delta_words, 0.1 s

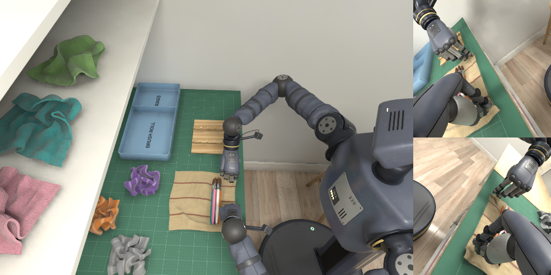R 109 1025 622, 0 100 0, -5 0 -100, 0, tips 15 41 124, 24 48 125, 6 49 124, -10 41 63, -21 39 57. L 100 1025 427, 0 100 0, -4 0 -100, 0, tips 14 -44 123, 24 -47 125, 6 -51 125, -10 -40 62, -22 -39 57. Base. Camera 1840, 0 78 63, 100 0 0

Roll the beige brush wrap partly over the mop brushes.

Rt499505499i502505502m501501501r500500501l500500500 L right 0 open 1t500498499i503493502m499500500r500500498l501499499
